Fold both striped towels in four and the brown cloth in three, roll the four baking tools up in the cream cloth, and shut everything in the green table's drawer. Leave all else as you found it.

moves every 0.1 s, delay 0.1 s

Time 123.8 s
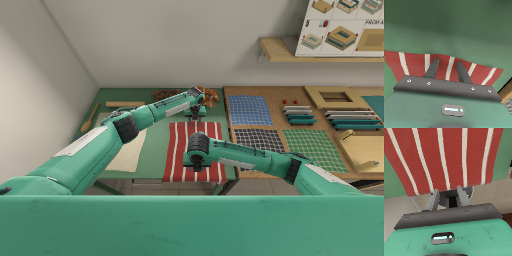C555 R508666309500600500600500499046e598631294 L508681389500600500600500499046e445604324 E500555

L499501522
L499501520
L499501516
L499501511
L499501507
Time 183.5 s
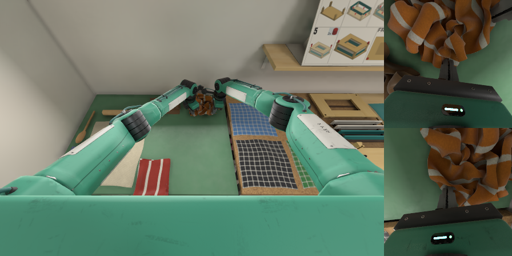C555 R537681407488599500498500600003e582592328 L505680406510599507556501417002e452604324 E500555

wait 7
R500503498
hold
R500502498 L499503498
hold
hold
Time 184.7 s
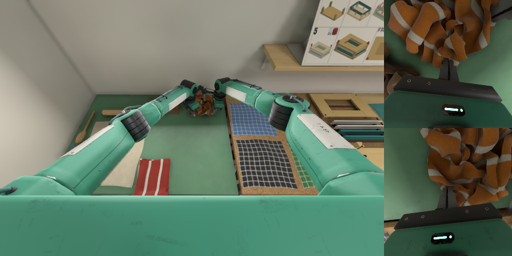C555 R537681407488599500498500600003e582592328 L505680406510599508556501417003e452604324 E500555

L499502497
hold
hold
R501498496500500500497 L499498496499502500505
R502492493501500500500 L498492495499505500500
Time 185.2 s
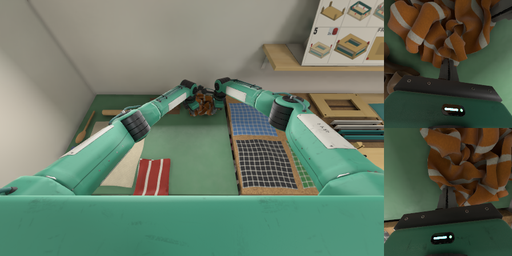C555 R537681407488599500498500600002e583592328 L505680405510599507556501417003e451604323 E500555

R503484491502501499500 L497484493500508500500
R504476489502502499505 L496478491501511501500
R504469487502502499500 L494472489501514502500
R505466486503502499500 L493467489501515502500
R506465486504502499500e527480497 L492466489503514502500
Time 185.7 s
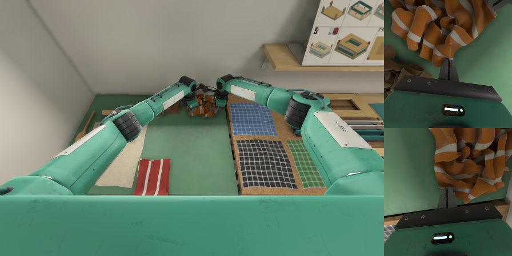C555 R539672402489599504500496600002e595587326 L503672402509599506541502409003e442604323 E500555

R506464487505501498500e525477497 L491466489505512503500
R506464488505500498500 L489465488505510503500
R506465488505500498500 L488464488505510503500
R506465489505500498500 L487465489505510503500
R506465490505500498500 L488465490505509503500e478487502
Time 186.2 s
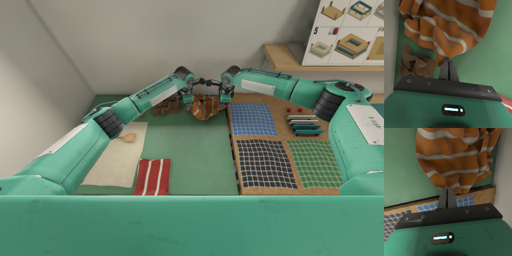C555 R543654396493599513502487599002e610576323 L498654396506599513521512403003e427602324 E500555

R506465490505500498500 L489465490505509502500e480486503
R505465490505501498500 L490464490505509502500e481486502
R503464490505501498500 L491464490505508502500
R503464490505500498500 L492464490505506503500
R503463490506500499500e512481494 L493463491505504502500
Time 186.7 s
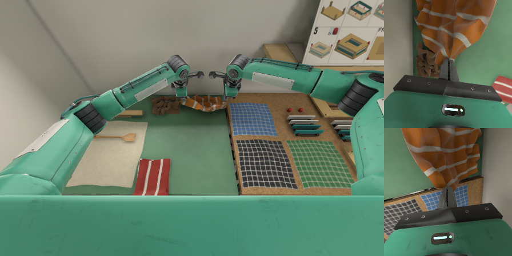C555 R546633390497597523502477597002e621564319 L492633391504597523503523403003e414593325 E500555

R502463491506500499500 L494464491505502501500
R502463491506500499500 L494463492506500501500
R501463491505500499500 L494463491506500501500
R502462492506500499500 L494462491506500501500
R502462492506500499500 L495462492506500500500
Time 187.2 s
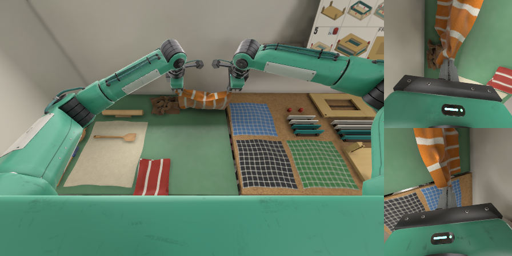C555 R547616386498594533501467594002e626557316 L490616387502595532500532405003e409588325 E500555

R501462491506500499500e507483494 L496462492506500500500
R501462492506500499500e505481495 L496463492506500501500
R500463492506500499500 L496463492506500501500
R501462493505500499500 L497462493505499501500
R501467493505500499500 L498466493505499501500e499482504
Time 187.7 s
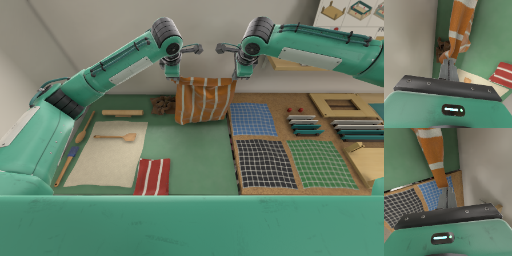C555 R548596382499590543501457590002e630547313 L487596383502590543499543410003e406580327 E500555

R500471494504500500500 L499472494504500501500e495478503
R499478495503500500500 L499478496503500500500e494478502
R499484497502501499500 L499484497502500500500e495483501
R500492498502501499500 L499492498
R499497499501500500500 L499497499501500500500
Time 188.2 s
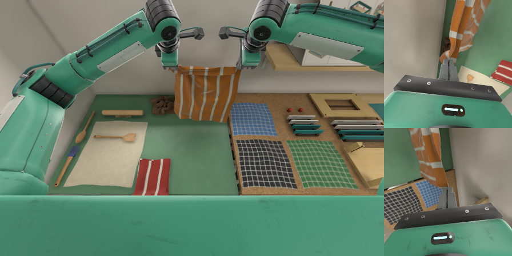C555 R548583380501587549501451587002e631542311 L487583381500587549499549413003e404569328 E500555

hold
hold
hold
hold
hold
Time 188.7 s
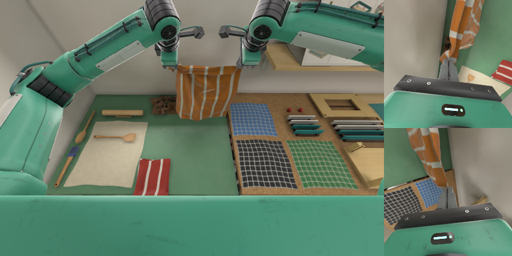C555 R548582380501587550501450587002e631542311 L487582381500587549499549413003e404569328 E500555

hold
hold
hold
hold
hold
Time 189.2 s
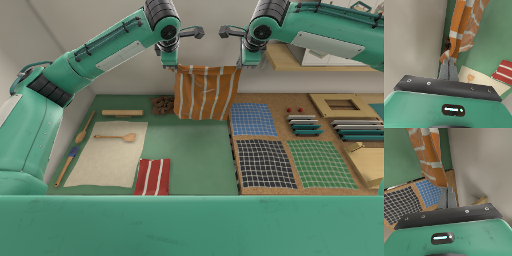C555 R548583380501587550501450587002e631542311 L487582381500587549499549413003e404569328 E500555

hold
hold
hold
hold
hold
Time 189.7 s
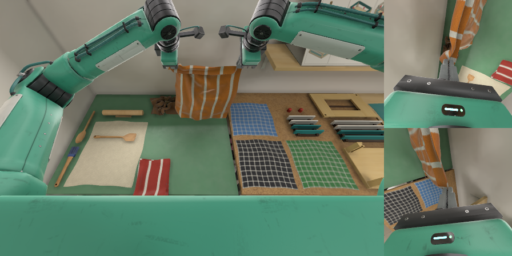C555 R548583380501587550501450587002e631542311 L487582381500587549499549413003e404569328 E500555

hold
hold
hold
hold
hold
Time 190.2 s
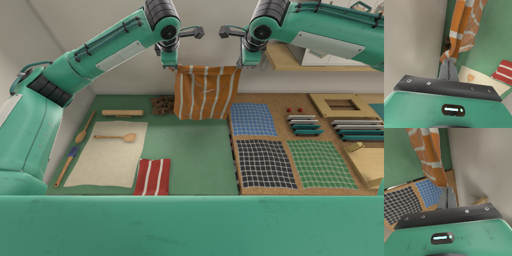C555 R548583380501587550501450587002e631542311 L487582381500587549499549413003e404569328 E500555

hold
hold
hold
hold
hold
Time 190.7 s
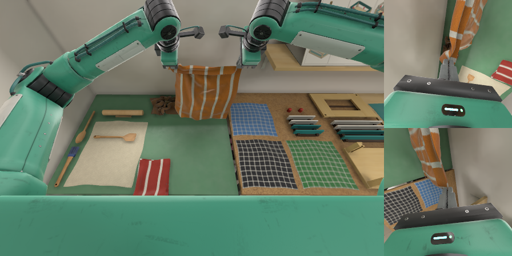C555 R548583380501587550501450587002e631542311 L487582381500587549499549413003e404569328 E500555

hold
hold
hold
hold
hold
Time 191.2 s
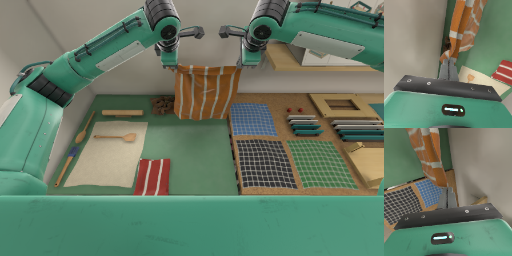C555 R548583380501587550501450587002e631542311 L487582381500587549499549413003e404569328 E500555

B499499500
B490495499
B477488498
B466481498
B462479497
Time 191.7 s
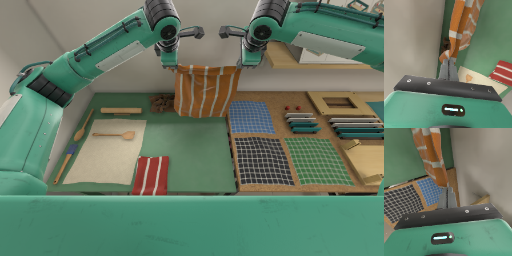C556 R549583379501587549501451587002e631542310 L487583380501587549500549413003e404568328 E500555

B466481497
B479488498
hold
hold
hold
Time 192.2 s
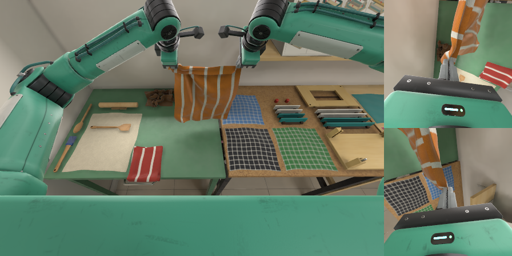C555 R548583381500587550501450587002e630542313 L486582382500587549499549413003e403569330 E500555

hold
hold
R503496494
hold
hold
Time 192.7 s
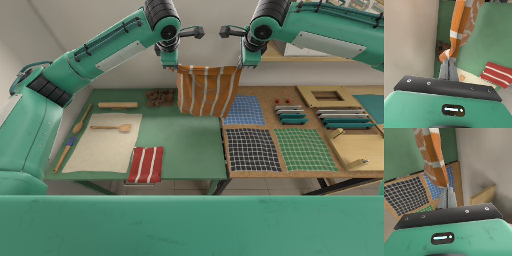C555 R548582380500587550501450587002e631542311 L487582381500587549499549413003e403569329 E500555

hold
hold
hold
hold
hold
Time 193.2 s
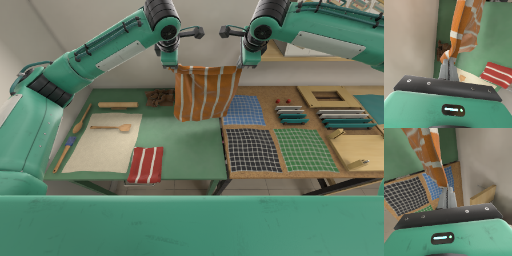C555 R548582380501587550501450587002e631542311 L487582381500587549499549413003e404569328 E500555

hold
hold
hold
hold
R497499502 L496499502
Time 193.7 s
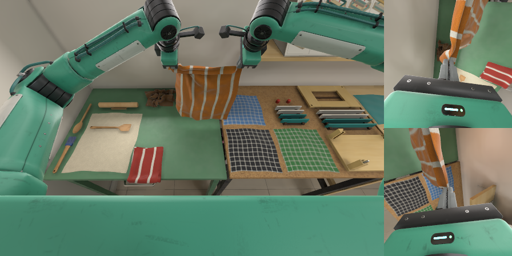C555 R548582380501587550501450587002e631542311 L487582381500587549499549413003e404569328 E500555

R493499507 L492500506
R488500512 L488501511
R485502515 L484502514
R482504518501500500500 L480504517501500500500
R482508519501499500500 L479508518
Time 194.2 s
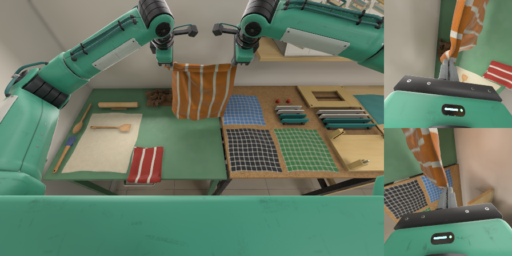C555 R543583386501587549501451587002e626542315 L481583386500587549499549413003e401569327 E500555

R485516514 L482516512500499500500
R490523506499499500500 L487524505
R496528497498500500500 L494528496499500500500
R500528489498500500500e500510501 L498528489498500500500
R502525480497500500500 L500525481497500500500
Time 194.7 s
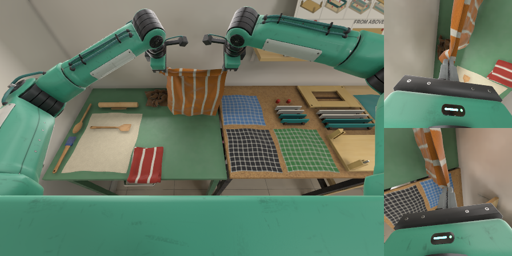C555 R538595390500588548500452588002e620547320 L475595390500588548500548412003e396574323 E500555

R501520474497500500500 L500520474496500500500
R500517470497500500500 L500516470496500500500
R500514469497500500500 L500515469496500500500
R500515470496500500500 L500515470497500500500
R500516471496500500500 L500516470497500500500
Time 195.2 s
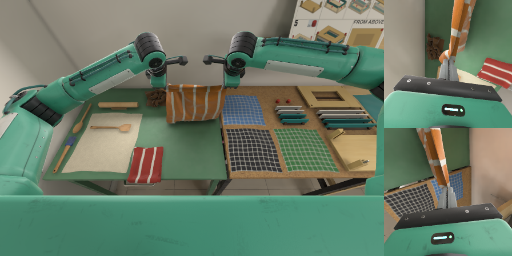C555 R538605377500590543500457590002e624551317 L475605377500590543500543410003e392581320 E500555

R500518471497500500500 L500518471497500501500
R500520472497500500500 L499520473497500501500
R500522473497500500500e503508498 L500521474497500500500
R500522475497500500500 L500522474497500500500
R500522475 L500522474497500500500e495510492
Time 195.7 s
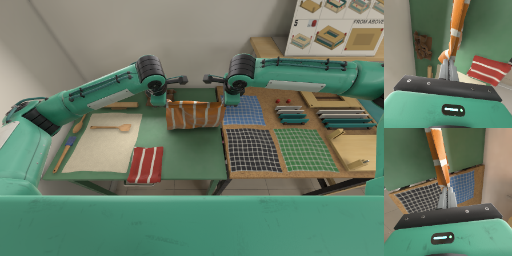C555 R538616363500592538500462592002e627555315 L475615363500592538500538408003e389587316 E500555

R500522475498500500500 L500522475497500500500e494509492
R500522475497500500500 L500522475497500500500
R499524475497500500500 L500523475
R499523476497500500500 L499523476498500500500
R500523476497500500500 L499524476497500500500
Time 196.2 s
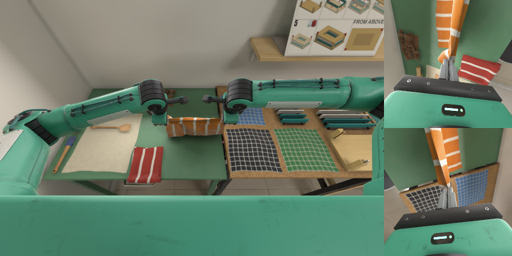C555 R538630349500594533500467594002e629563314 L475629349500594534500534406003e385594310 E500555

R500523476 L500523476
R500523476 L500523476
R500523477 L500523476
R500524477501500499500 L500523477501500500500
R500524477 L500524478
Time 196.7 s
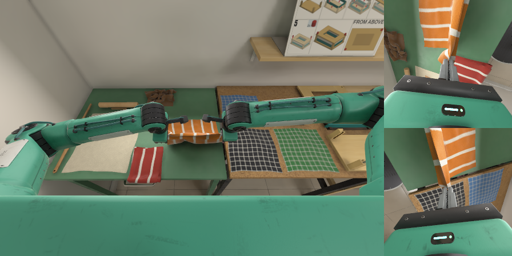C555 R538642337500595532500468595002e629572312 L475642337500595532500532405003e384602304 E500555

R500524478502500500500e498515498 L500524478502500500500
R500524479 L500524478
R500524478501500500500 L500524478501500500500
R500524478501500500500 L499523478501500500500
R500523478502500500500 L500523478502500500500
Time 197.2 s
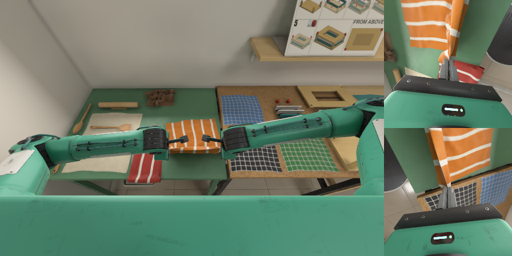C555 R538656326500594535500465594002e628581311 L475655326500594535500535406003e382609298 E500555

R500523476 L500523476
R500522476502500500500 L500522476502500500500
R500521475502499500500 L499521475502500500500
R500519474503500500500e495518495 L500520474503500500500
R501518474505500500500 L500518473505500500500
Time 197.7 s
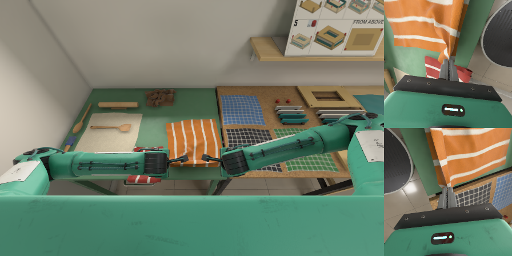C555 R538666315500593538500462593002e627590308 L475666315500593538500538407003e382615292 E500555

R501517473506500499500 L500517473506500500500
R500516472507500499500 L500515472507500500500e501512487
R500514473507500500500 L500513473507500500500
R500513475507500500500 L500512475507501500500
R500509479506500500500 L500510479505500501500
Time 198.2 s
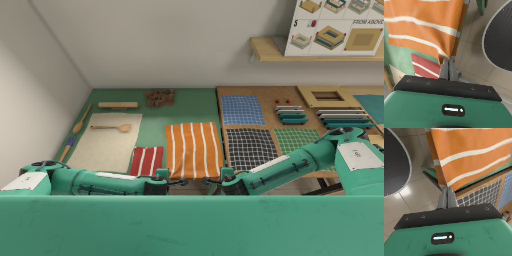C555 R538675301500588548500452588002e624602304 L475675301500588548500548412003e382622284 E500555

R500507483504500500500 L500507484504500501500
R500505488503500500500 L500504488503500500500
R500502494e497503501 L500502493
R500500497
hold
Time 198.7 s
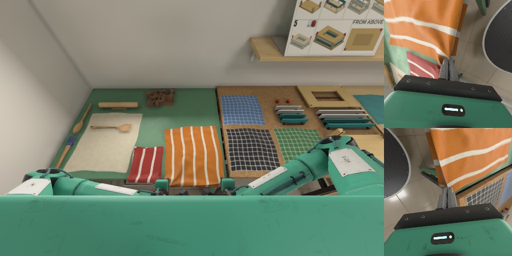C555 R538678295500584554500446584002e621609301 L475678295500585553500553415003e383626279 E500555

hold
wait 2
R501500499 L500500499
hold
L501500499
R500500499
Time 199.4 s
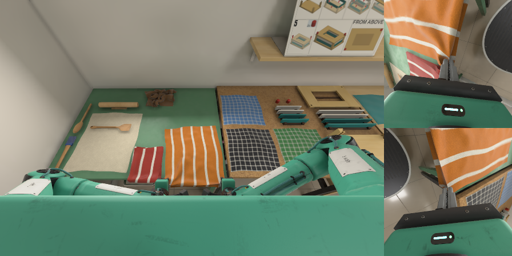C555 R538678295500585553500447585002e621609301 L475678295500585553500553415003e383626279 E500555

hold
hold
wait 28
R500499500500500500540 L500499500501500500540
R500499500500500500540 L500499500501500500540
R500499499500500500536 L500500499500500500540
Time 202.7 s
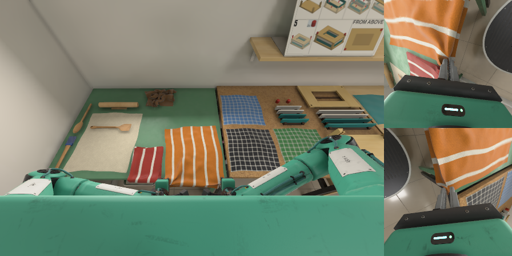C555 R538678295500585553500447585021e621609301 L475678295500585553500553415015e383626279 E500555

R500500499 L500500499500500500520
hold
hold
R500499499
hold
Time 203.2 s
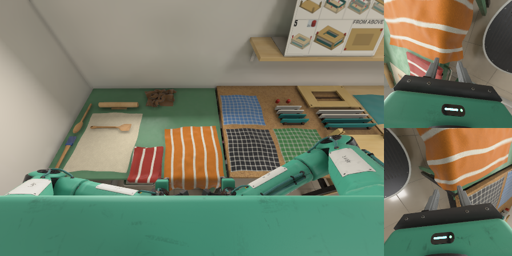C555 R538678295500585553500447585046e621609301 L475678295500585553500553415046e383626279 E500555

R500497497 L500497497
R500493492 L500493492
R500487491499500500500 L500487490498499500500
R500479497495502501500 L500479496495498499500
R500474507491504502500 L500472505491496498500
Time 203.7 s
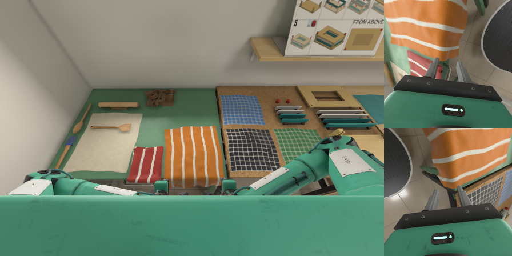C555 R538673293500586550501450586046e622608301 L475673293500586551502550414046e383626279 E500555

R500474515488506503500e512473509 L500470514488494497500e499488517
R500478517488508503500 L500473520488491497500
R498485513491510504500 L500480523490488497500
R496494508494511504500 L501488523493486496500
R495497506495512503500 L501491525495484496500
